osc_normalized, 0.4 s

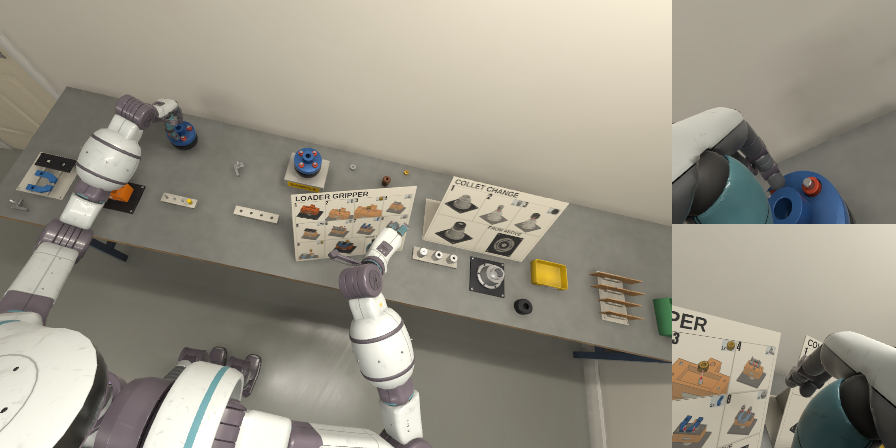R 568 -517 246, 30 -17 -94, 81 -48 35, 119, tips 21 -14 152, 30 130 154, 6 130 155. L 893 319 99, 1 -2 -100, -98 -17 -1, 34, tips 21 -20 153, 21 -95 154, 9 -54 92. Base. Camera 231 -329 1169, 37 -3 -93, 20 -97 11

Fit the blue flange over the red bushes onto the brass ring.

[0.000, 0.000, 0.000, 0.000, 0.000, 0.000, -1.00, 0.000, 0.000, 0.000, 0.000, 0.000, 0.000, 0.000, 0.000, 0.000, -0.005, -0.005, 0.027, 0.006, -0.012, 0.000, 0.43, 0.000, 0.000, 0.000, 0.000, 0.000, 0.000, 0.000, 0.000, 0.000, 0.000, 0.000, 0.000]
